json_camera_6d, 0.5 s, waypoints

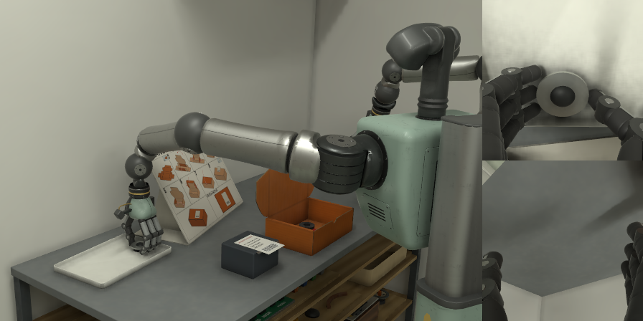R 424 -26 2003, -14 82 56, -93 9 -36, 126, tips 0 -76 145, 23 73 147, 0 74 147, -23 74 147. L -291 242 1728, -2 97 26, -80 -17 57, 51, tips 0 35 145, 23 -30 146, 0 -33 146, -23 -31 146. Base. Camera 721, 2 -96 -27
{"right": {"position": [0.424, -0.026, 2.003], "rotation": [0.340, 0.572, -0.746, -0.930, 0.087, -0.358], "gripper": 0.126, "thumb": [0.000, -0.076, 0.145], "index": [0.023, 0.073, 0.147], "middle": [0.000, 0.074, 0.147], "ring": [-0.023, 0.074, 0.147]}, "left": {"position": [-0.291, 0.242, 1.728], "rotation": [-0.595, 0.194, -0.780, -0.803, -0.174, 0.570], "gripper": 0.051, "thumb": [0.000, 0.035, 0.145], "index": [0.023, -0.030, 0.146], "middle": [0.000, -0.033, 0.146], "ring": [-0.023, -0.031, 0.146]}, "base": [0.000, 0.000, 0.000]}

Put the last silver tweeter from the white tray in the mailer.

{"right": {"position": [0.424, -0.026, 2.003], "rotation": [0.340, 0.572, -0.746, -0.930, 0.086, -0.358], "gripper": 0.126, "thumb": [0.000, -0.076, 0.145], "index": [0.023, 0.074, 0.147], "middle": [0.000, 0.074, 0.147], "ring": [-0.023, 0.074, 0.147]}, "left": {"position": [-0.291, 0.245, 1.728], "rotation": [-0.595, 0.192, -0.781, -0.803, -0.171, 0.570], "gripper": 0.027, "thumb": [0.000, 0.012, 0.139], "index": [0.023, -0.018, 0.144], "middle": [0.000, -0.016, 0.143], "ring": [-0.023, -0.019, 0.144]}, "base": [0.000, 0.000, 0.000]}
